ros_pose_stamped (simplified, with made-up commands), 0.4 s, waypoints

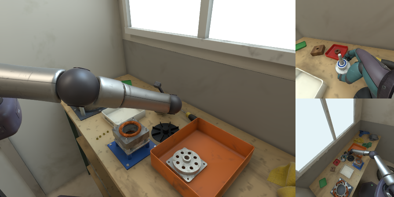R 708 -112 866, -9 69 -72, 99 12 -1, 51, tips 15 14 125, 23 79 125, 5 80 125, -10 43 56, -22 42 51. Base. Camera 221 -652 1360, 51 69 -51, 78 -62 -5
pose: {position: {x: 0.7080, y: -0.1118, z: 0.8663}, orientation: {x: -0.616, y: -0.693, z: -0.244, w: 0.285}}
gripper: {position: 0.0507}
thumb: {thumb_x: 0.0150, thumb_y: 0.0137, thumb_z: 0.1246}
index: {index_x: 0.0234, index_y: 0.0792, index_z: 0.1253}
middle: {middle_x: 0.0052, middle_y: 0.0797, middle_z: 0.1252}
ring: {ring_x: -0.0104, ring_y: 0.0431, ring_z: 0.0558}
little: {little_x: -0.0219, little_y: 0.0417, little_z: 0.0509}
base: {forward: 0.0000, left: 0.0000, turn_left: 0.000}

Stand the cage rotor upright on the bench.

pose: {position: {x: 0.7082, y: -0.1123, z: 0.8629}, orientation: {x: -0.614, y: -0.694, z: -0.249, w: 0.283}}
gripper: {position: 0.0360}
thumb: {thumb_x: 0.0192, thumb_y: 0.0507, thumb_z: 0.1145}
index: {index_x: 0.0217, index_y: 0.0613, index_z: 0.1225}
middle: {middle_x: 0.0061, middle_y: 0.0611, middle_z: 0.1202}
ring: {ring_x: -0.0106, ring_y: 0.0435, ring_z: 0.0556}
little: {little_x: -0.0214, little_y: 0.0417, little_z: 0.0508}
base: {forward: 0.0001, left: -0.0008, turn_left: -0.001}
